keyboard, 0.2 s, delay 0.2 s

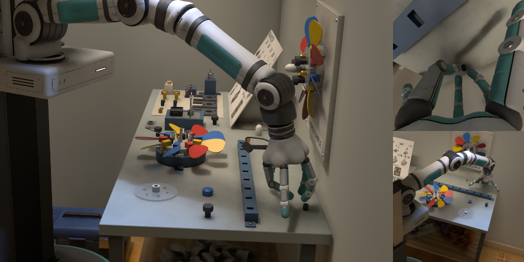R 242 576 1316, 24 97 1, 97 -24 4, 24, tips 0 -5 143, 113 -36 130, 16 22 146, -16 22 147, -113 -36 129. Camera 614, 1 31 95, 100 -3 0

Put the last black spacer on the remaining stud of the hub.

> d4 f9 x1 thumb 0 4 -2
